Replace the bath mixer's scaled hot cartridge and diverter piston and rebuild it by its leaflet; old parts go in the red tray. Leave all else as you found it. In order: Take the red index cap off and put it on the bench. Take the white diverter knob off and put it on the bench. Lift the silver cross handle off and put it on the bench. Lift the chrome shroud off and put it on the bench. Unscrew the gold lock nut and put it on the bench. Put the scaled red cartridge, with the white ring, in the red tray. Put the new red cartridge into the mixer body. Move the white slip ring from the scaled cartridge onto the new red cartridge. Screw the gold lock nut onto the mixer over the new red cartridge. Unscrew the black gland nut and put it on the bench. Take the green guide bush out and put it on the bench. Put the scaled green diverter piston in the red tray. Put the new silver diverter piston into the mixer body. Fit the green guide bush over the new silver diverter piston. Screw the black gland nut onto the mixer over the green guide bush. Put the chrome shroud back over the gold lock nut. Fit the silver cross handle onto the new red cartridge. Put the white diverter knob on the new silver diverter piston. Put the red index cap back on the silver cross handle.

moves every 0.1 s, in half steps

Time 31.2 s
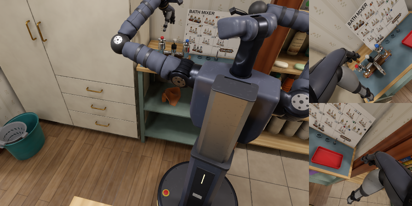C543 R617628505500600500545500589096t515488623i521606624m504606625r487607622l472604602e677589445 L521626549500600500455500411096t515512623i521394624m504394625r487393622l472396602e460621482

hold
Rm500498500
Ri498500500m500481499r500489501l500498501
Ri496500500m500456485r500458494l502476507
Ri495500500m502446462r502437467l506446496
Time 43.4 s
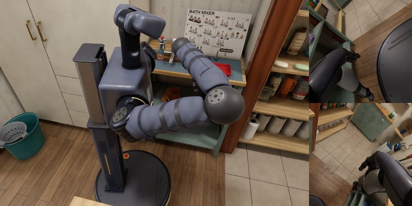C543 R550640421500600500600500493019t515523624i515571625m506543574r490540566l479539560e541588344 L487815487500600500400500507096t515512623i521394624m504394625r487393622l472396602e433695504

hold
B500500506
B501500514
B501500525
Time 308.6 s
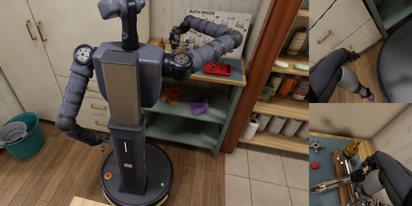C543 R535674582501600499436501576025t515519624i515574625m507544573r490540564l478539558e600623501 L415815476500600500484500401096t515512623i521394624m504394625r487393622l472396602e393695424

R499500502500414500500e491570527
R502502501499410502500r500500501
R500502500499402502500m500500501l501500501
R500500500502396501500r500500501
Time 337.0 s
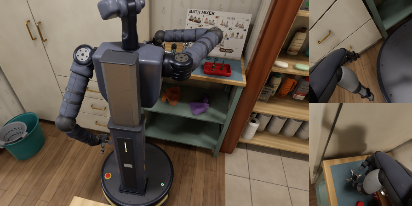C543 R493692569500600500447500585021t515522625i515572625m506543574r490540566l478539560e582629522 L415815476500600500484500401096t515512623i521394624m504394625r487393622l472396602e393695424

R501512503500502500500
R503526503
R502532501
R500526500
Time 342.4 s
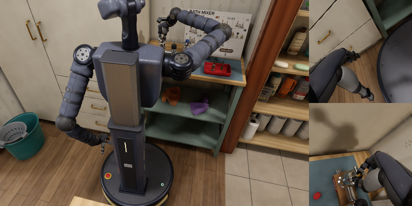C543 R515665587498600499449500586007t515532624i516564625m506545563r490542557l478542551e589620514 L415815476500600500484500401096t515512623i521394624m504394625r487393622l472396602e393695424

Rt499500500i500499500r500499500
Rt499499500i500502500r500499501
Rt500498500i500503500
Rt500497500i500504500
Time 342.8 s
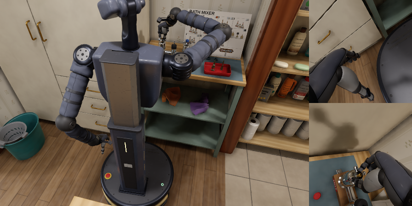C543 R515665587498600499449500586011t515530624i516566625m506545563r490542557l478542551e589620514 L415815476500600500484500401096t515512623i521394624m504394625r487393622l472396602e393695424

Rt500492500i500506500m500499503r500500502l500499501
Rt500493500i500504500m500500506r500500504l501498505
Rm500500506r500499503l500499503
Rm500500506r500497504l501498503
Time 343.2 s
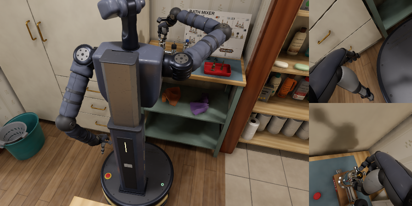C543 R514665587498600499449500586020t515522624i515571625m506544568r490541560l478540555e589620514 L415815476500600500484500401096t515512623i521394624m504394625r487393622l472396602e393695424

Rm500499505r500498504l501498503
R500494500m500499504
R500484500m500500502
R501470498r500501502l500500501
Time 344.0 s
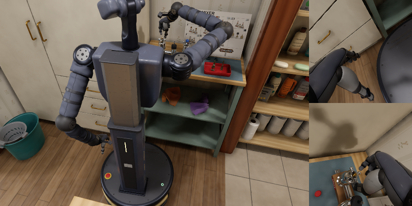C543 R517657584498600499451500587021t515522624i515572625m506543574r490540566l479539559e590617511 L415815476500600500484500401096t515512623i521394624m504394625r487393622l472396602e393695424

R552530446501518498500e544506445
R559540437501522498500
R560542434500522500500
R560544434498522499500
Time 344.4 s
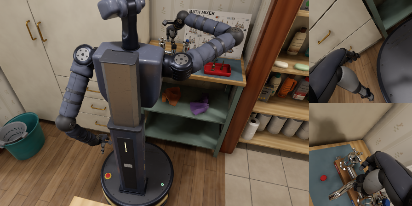C543 R527663573499600500464500593021t515521624i515573625m506543574r490540566l478539559e601620498 L415815476500600500484500401096t515512623i521394624m504394625r487393622l472396602e393695424

R560546434499522497500
R556550439501522498500
R550558445501522498500
R540566456498518499500
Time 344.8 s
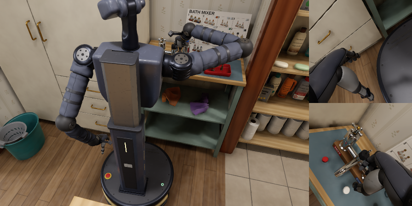C543 R541675559500600501481499598021t515521624i515573625m506543574r490540566l478539559e609627483 L415815476500600500484500401096t515512623i521394624m504394625r487393622l472396602e393695424

R527572471
R514564484e506520481
R504548493e502508494
R501526498
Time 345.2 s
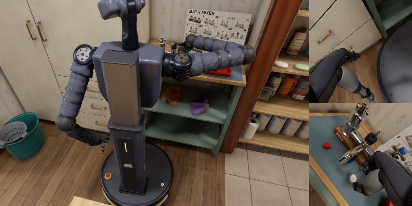C543 R545689554500600500485500599021t515521624i515573625m506543574r490540566l478539559e611631478 L415815476500600500484500401096t515512623i521394624m504394625r487393622l472396602e393695424

R500510500
hold
hold
hold
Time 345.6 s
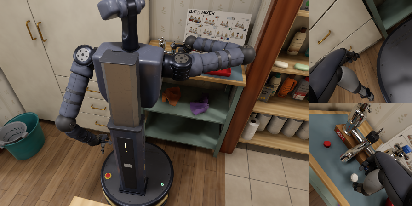C543 R545690554500600500485500599021t515521624i515573625m506543574r490540566l478539559e610631478 L415815476500600500484500401096t515512623i521394624m504394625r487393622l472396602e393695424

R502512501
R501526503
R502530501
R500526500
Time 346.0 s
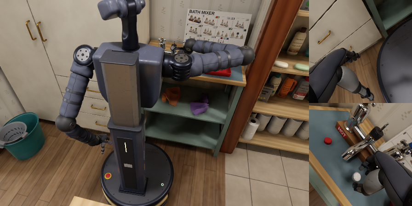C543 R545694554500600500485500599021t515521624i515573625m506543574r490540566l478539559e610633478 L415815476500600500484500401096t515512623i521394624m504394625r487393622l472396602e393695424

R500514500
hold
R500500500
Rt500504500i500496500
Rt500505500i500495500
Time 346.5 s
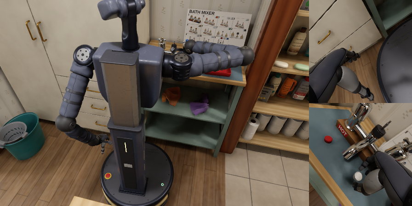C543 R545696554500600500485500599019t515523624i515571625m506543574r490540566l478539559e610634479 L415815476500600500484500401096t515512623i521394624m504394625r487393622l472396602e393695424

Ri500495500
Rt500504500i500495500
Rt500504500i500495500
Rt500504500i500495500
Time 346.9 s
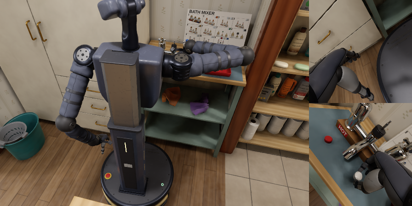C543 R545696554500600500485500599012t515528624i515566626m506543574r490540566l478539559e610634479 L415815476500600500484500401096t515512623i521394624m504394625r487393622l472396602e393695424

Rt501500500i500499500
Rt501505498i501494498m500500499r500500499
Rt501511497i502489496m500500497r500500497l501500497
Rt501514496i502486496
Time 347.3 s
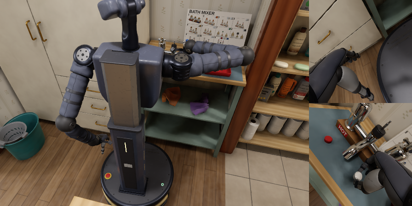C543 R545696554500600500485500599010t515528624i515563625m507543572r490540564l479539558e610634479 L415815476500600500484500401096t515512623i521394624m504394625r487393622l472396602e393695424

Rm500500497r500500497
Rm500500497r500500497l501500498
Rm500500497l501501498
Rm500500497r500500497l500500498
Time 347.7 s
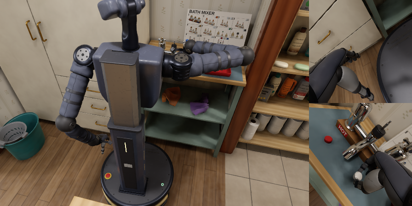C543 R545696554500600500485500599010t515529624i515563625m507544569r490540561l479540555e610634479 L415815476500600500484500401096t515512623i521394624m504394625r487393622l472396602e393695424

Rm500500497l500500498
R500498500m500500497r500501497l500500498
R500488500
R500474500m500500497r500501498l500501498
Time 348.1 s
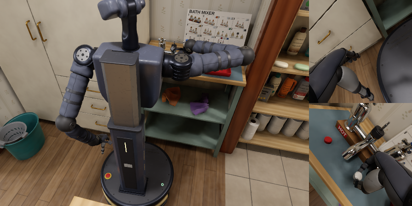C543 R546695554500600500485500599010t515529624i515563625m507544566r490541558l479540552e610633478 L415815476500600500484500401096t515512623i521394624m504394625r487393622l472396602e393695424

R500452500
R500430500
R497414508t500513497m500501499r499501499l500501499
R493408515e493466515
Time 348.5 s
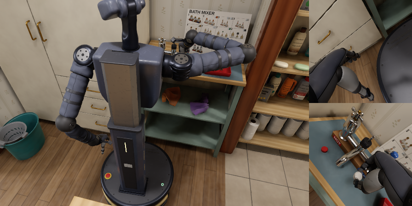C543 R545679555500600500485500599010t515529624i515563625m507544563r490542556l478541551e610630477 L415815476500600500484500401096t515512623i521394624m504394625r487393622l472396602e393695424

R489414528500492500500e490462524
R484422541500484500500r500502499
R480436554500474500500
R477446564500468500500
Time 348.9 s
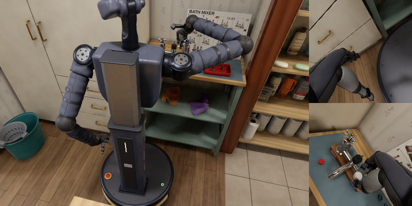C543 R541663565500600500471500596010t515529624i515563625m507545563r490543555l478541551e608622485 L415815476500600500484500401096t515512623i521394624m504394625r487393622l472396602e393695424

R476454572502468501500
R473460575502468501500
R477472564502472501500
R482486547502478501500
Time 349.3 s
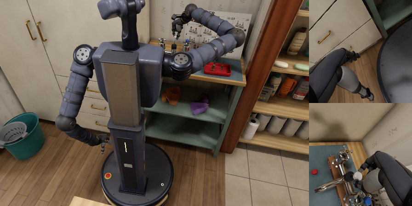C543 R536656579499600500451499587010t515529624i515563625m507545563r490543555l478541550e601619497 L415815476500600500484500401096t515512623i521394624m504394625r487393622l472396602e393695424

R491504527
R496514513e496498507
R501514504500500500500
R500504500
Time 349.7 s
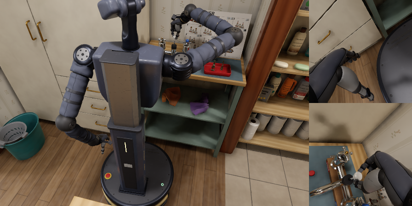C543 R535658582499600500448499585010t515529624i515563625m507545563r490543555l478541550e599619501 L415815476500600500484500401096t515512623i521394624m504394625r487393622l472396602e393695424

hold
hold
R500508500t501517495i503483494r500500501l500500501
R500516500t503529489i505473488m500500501r500499501
R500520500t504536483i507466482
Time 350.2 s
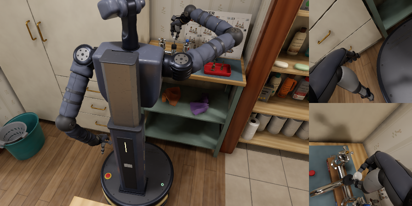C543 R535660582499600500448499585009t515529624i516563625m507545563r490543556l478541551e599620501 L415815476500600500484500401096t515512623i521394624m504394625r487393622l472396602e393695424

R502522501i506466482
R502522501t504537483i506464482m500500499r500501499
R502526501498500499500
R502532501
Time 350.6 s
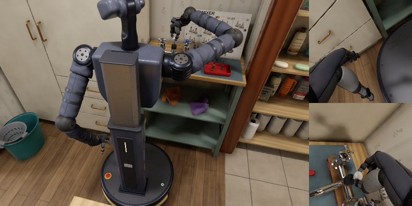C543 R535661582499600501448498585008t515531624i516563625m507545563r490543556l478541551e600621501 L415815475500600500484500401096t515512623i521394624m504394625r487393622l472396602e393695424

R504538501
R503532503
R500518500
R499512502
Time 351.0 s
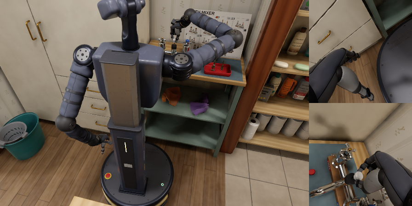C543 R535664582499600501448498585008t512530623i516563625m507545563r490543556l478541551e600622501 L415815475500600500484500401096t515512623i521394624m504394625r487393622l472396602e393695424

R501504503
R502496501
R500490500
R500488500
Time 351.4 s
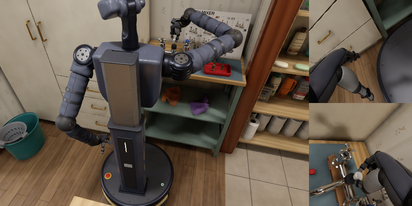C543 R535664582499600500448500585008t512530624i516563625m507545563r490543556l478541551e600622501 L415815476500600500484500401096t515512623i521394624m504394625r487393622l472396602e393695424

hold
hold
R500494500t506534485i505467484l501500499
R500496500t504526491i503475490
Rt502509498i501491498l500501500
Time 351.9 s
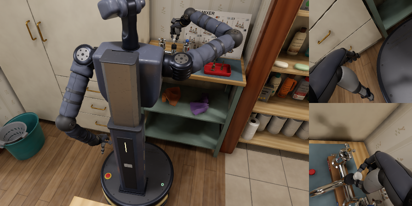C543 R535663582499600500448499585009t513529624i519562625m507545563r490543556l478541551e600622501 L415815476500600500484500401096t515512623i521394624m504394625r487393622l472396602e393694424

Rt499499500i498501500l500500501
Rt498499499i495503499
Rt499498499i498503499
Rt500497500i499504500
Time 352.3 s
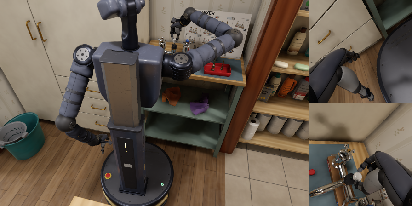C543 R535663582499600500448499585013t512526624i517565625m507545563r490543556l478541551e600622501 L415815476500600500484500401096t515512623i521394624m504394625r487393622l472396602e393695424

Rt501492500i499508500m500499505r500498504l500499501
Rt502494500i499506500m500498507r500499503l501498505
Rt502497500i499504500m499499508r500498506l500499504
Rm499500506r500499504l500499503
